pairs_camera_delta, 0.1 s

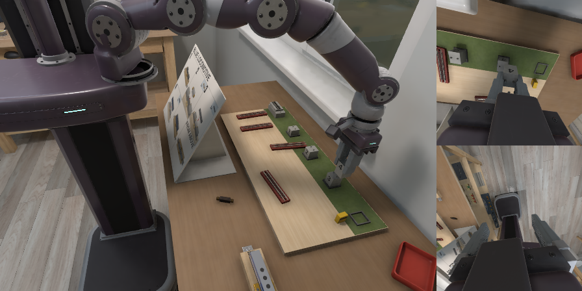R -399 -17 314, 0 78 63, -98 14 -18, 94. L 333 50 676, 0 78 62, 24 60 -76, 27. Base. Camera 576, 1 -77 -64

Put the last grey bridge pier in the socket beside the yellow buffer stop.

R: position x=+2 y=+7 z=-4 rotation rx=+0.4 ry=-0.1 rz=+0.1 | L: position x=+1 y=+5 z=-3 rotation rx=+0.4 ry=-0.1 rz=+0.1 grip=-10 | base forward=+40 left=+0 turn_left=+0.4
